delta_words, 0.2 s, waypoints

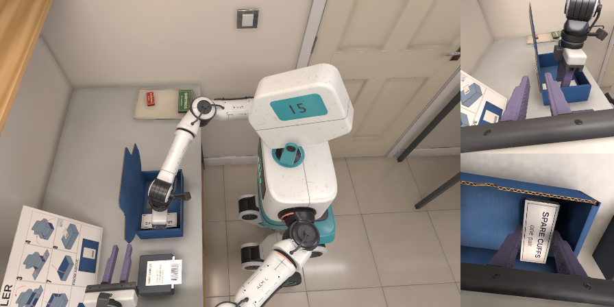R -247 1134 395, -18 98 -1, 6 0 -100, 54. L -311 962 242, -6 35 94, 100 -1 7, 30. Base. Camera 2005, 1 86 52, 100 -1 0

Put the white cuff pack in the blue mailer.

R down 8 tipaway 0 close 8 L right 0 B500500500
